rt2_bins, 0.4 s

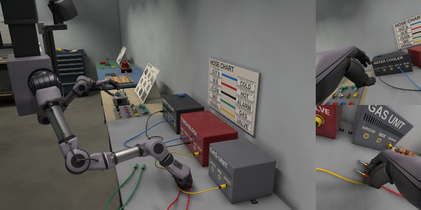R 510 -543 15, 10 10 -99, 74 -67 0, 10, tips 15 33 124, 21 59 125, 5 58 124, -12 41 58, -27 39 53. L 492 259 259, 58 -35 -73, -80 -12 -58, 41, tips 15 -19 124, 23 -75 125, 5 -74 125, -13 -75 122, -34 -75 109. Base. Camera -26 -1380 726, 43 84 -32, 88 -46 -3

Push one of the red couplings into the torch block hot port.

0 128 127 159 128 129 128 255 128 128 128 128 128 128 128 128 128 128 129 127 128 129 126 128 128 128 128 128 128 146 128 128 128 128 128 128 128 128 128 128 128 128 128 128 128 128 128 128
